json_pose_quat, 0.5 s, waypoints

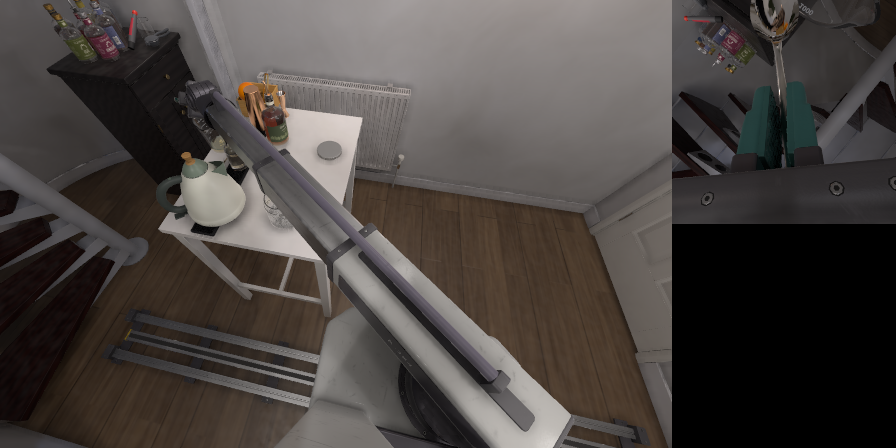R 669 787 1138, 49 69 -53, -69 -6 -72, 9. Base. Camera 22 184 1631, 51 11 -85, 21 -98 0
{"arm": {"position": [0.669, 0.787, 1.138], "rotation": [0.485, -0.729, 0.482, -0.017], "gripper": 0.009}, "base": [0.000, 0.000, 0.000]}

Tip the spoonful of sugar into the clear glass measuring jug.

{"arm": {"position": [0.639, 0.739, 1.148], "rotation": [0.474, -0.805, 0.313, -0.169], "gripper": 0.000}}
